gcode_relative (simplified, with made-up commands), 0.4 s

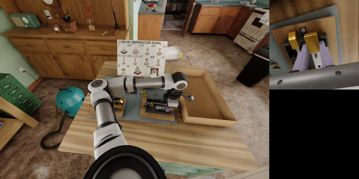R 550 -289 69, 0 -1 -100, -94 34 -1, 23. Base. Camera 248 -17 608, 67 -14 -73, -21 -98 0

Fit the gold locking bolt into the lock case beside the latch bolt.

G91 G1 X-0.5 Y2.1 Z-0.4 A0.0 B0.0 C0.0 S0.0
